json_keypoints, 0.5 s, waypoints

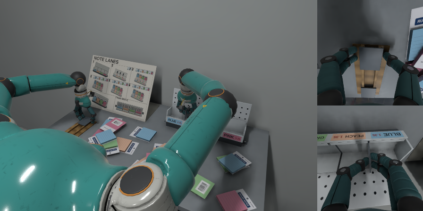R 682 -114 101, 34 7 -94, -3 100 7, 0, tips 0 -9 145, 12 6 146, -12 6 146. L 502 375 21, 0 1 -100, -6 -100 -1, 60, tips 0 39 146, 12 -38 146, -12 -38 147. Base. Camera -161 -363 690, 76 36 -54, 43 -90 -1
{"right": {"points": [640.7, -123.4, 213.0, 682.2, -124.4, 100.0, 681.6, -104.5, 101.3], "thumb": [0.0, -8.9, 145.0], "index": [11.5, 6.2, 146.2], "middle": [-11.5, 6.3, 146.2]}, "left": {"points": [502.1, 374.3, 141.5, 499.6, 335.4, 21.1, 504.2, 415.3, 21.8], "thumb": [0.0, 39.3, 145.5], "index": [11.5, -37.8, 146.4], "middle": [-11.5, -37.9, 146.7]}, "base": [0.0, 0.0, 0.000]}

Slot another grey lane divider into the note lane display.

{"right": {"points": [638.9, -123.2, 206.6, 680.6, -124.2, 93.7, 680.0, -104.3, 95.0], "thumb": [0.0, 11.0, 134.2], "index": [11.5, -10.5, 137.5], "middle": [-11.5, -9.7, 138.3]}, "left": {"points": [502.3, 374.4, 141.5, 499.9, 335.6, 21.2, 504.5, 415.2, 21.8], "thumb": [0.0, 38.6, 145.5], "index": [11.5, -38.1, 146.4], "middle": [-11.5, -38.2, 146.8]}, "base": [0.1, 0.0, 0.000]}
